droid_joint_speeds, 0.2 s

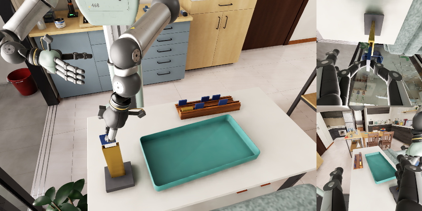R joints 36 43 -26 109 -66 26 137, 486 -44 440, -5 96 -26, 100 6 2, 126, tips 0 -75 145, 23 74 147, 0 74 147, -23 74 147. L joints 90 9 -98 38 -71 25 -44, 709 59 305, 3 -38 -93, 98 21 -6, 1, tips 0 8 144, 23 -77 145, 0 -10 146, -23 -84 143. Torso joints 929. Camera 1131 227 843, -73 1 -69, 1 100 0

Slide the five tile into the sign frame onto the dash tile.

[0.00, 0.00, 0.00, 0.00, 0.00, 0.00, 0.00, 0.00, 0.000, 0.000, 0.000, 0.000, 0.000, 0.000, 0.000, 0.000, 0.000, 0.000, 0.000, 0.000, 0.00, -0.09, -0.10, -0.19, -0.01, 0.16, -0.09, 1.00, 0.000, 0.000, 0.000, 0.000, 0.000, 0.000, 0.000, 0.000, 0.000, 0.000, 0.000, 0.000, 0.000]
